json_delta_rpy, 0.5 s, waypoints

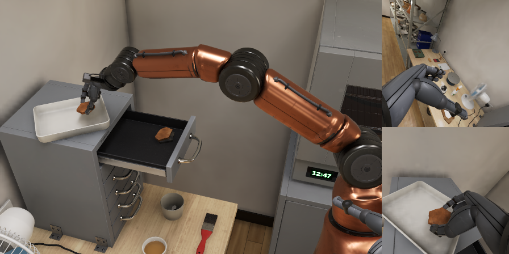R 510 -724 133, 50 0 -86, -3 -100 -1, 28, tips 13 11 104, 12 66 105, 5 37 56, -9 35 49. L 378 38 370, 36 -86 -36, -84 -47 26, 81, tips 13 10 103, 18 -89 104, 3 -89 105, -11 -90 102. Camera 688 247 817, -36 -69 -63, -88 47 -1

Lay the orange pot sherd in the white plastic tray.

{"right": {"position": {"x": 29.1, "y": -13.3, "z": -12.0}, "rotation": {"roll": -0.4, "pitch": -0.3, "yaw": -0.2}, "grip": 0.16, "thumb": {"thumb_x": 0.5, "thumb_y": 5.6, "thumb_z": -0.5}, "index": {"index_x": 0.6, "index_y": -5.7, "index_z": -1.0}, "middle": {"middle_x": 0.0, "middle_y": 0.0, "middle_z": -0.1}, "ring": {"ring_x": 0.0, "ring_y": -0.3, "ring_z": 0.5}}, "left": {"position": {"x": -1.0, "y": 0.1, "z": 0.5}}}
